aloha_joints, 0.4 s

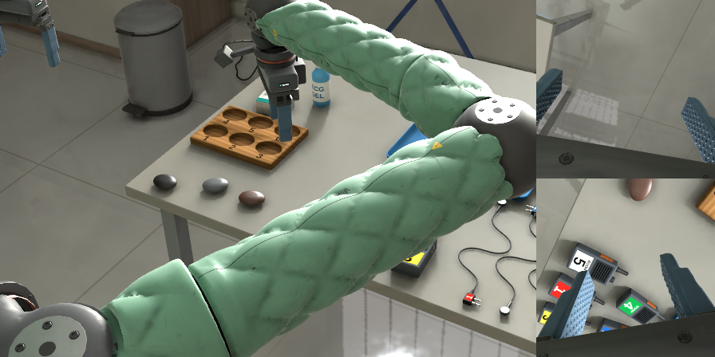R joints 101 39 -97 101 -83 88 -66, 789 -129 185, 0 -1 -100, 79 61 0, 62. L joints 103 60 -91 108 99 -98 49, 731 347 262, 0 0 -100, 0 100 0, 110. Torso joints 568. Camera -339 -717 1015, 70 39 -60, 44 -90 -7
[1.791, 1.047, -1.580, 1.886, 1.726, -1.705, 0.849, 1.00, 1.756, 0.674, -1.700, 1.764, -1.441, 1.531, -1.154, 0.56, 0.568]

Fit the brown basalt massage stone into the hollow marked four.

[1.792, 1.046, -1.579, 1.886, 1.727, -1.705, 0.849, 1.00, 1.707, 0.604, -1.728, 1.768, -1.488, 1.466, -0.773, 0.56, 0.568]
